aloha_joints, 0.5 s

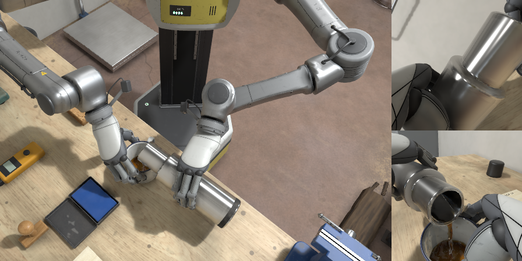R joints 73 76 -73 108 -104 38 -112, 624 -179 54, 1 50 -87, 100 -2 -1, 75, tips 11 5 134, 25 97 135, 7 96 135, -11 92 131. L joints 85 38 -89 105 18 -58 81, 725 -61 81, 48 -4 -88, -75 50 -43, 52, tips 13 -16 133, 26 -81 135, 7 -86 135, -11 -91 131. Torso joints 650. Camera 1010 -123 806, -53 11 -84, 9 99 7
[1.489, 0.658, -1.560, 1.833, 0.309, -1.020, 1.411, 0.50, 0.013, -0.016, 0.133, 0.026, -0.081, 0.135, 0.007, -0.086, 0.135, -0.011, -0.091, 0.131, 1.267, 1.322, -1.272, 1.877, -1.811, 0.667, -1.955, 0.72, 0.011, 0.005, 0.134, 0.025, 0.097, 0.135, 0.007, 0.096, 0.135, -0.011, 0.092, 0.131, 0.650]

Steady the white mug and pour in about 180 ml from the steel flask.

[1.507, 0.655, -1.568, 1.839, 0.309, -1.044, 1.391, 0.35, 0.013, -0.062, 0.118, 0.023, -0.058, 0.130, 0.007, -0.073, 0.132, -0.011, -0.084, 0.131, 1.267, 1.323, -1.271, 1.880, -1.813, 0.666, -1.953, 0.58, 0.010, 0.017, 0.134, 0.024, 0.089, 0.135, 0.007, 0.092, 0.135, -0.011, 0.092, 0.131, 0.651]
